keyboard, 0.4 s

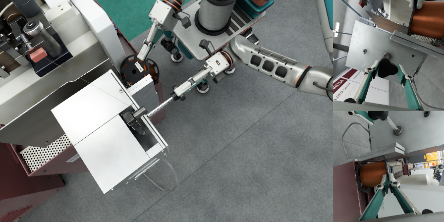R -97 689 373, -53 46 -71, -33 -88 -33, 4. L 28 687 234, -80 0 -60, -9 99 12, 54. Camera 1578, -2 97 24, 100 2 0

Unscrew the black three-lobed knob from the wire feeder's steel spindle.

R> x4 L> a1 r3 w2 i38 j29 x10
